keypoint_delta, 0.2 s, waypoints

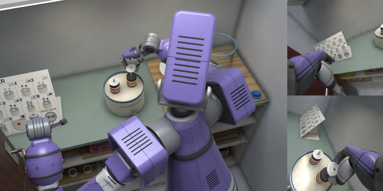R -93 1055 1025, -1 100 1, -85 -2 53, 44, tips 15 17 124, 24 76 125, 6 77 125, -10 42 57. L -410 996 605, 0 100 0, 61 0 -80, 96, tips 15 12 123, 21 -106 124, 4 -106 125, -13 -107 122. Base. Camera 1307, -2 78 63, 100 3 0

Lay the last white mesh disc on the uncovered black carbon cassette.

R498506500486500509511500494t500507499i499496499m500496499r500499501 L501500500
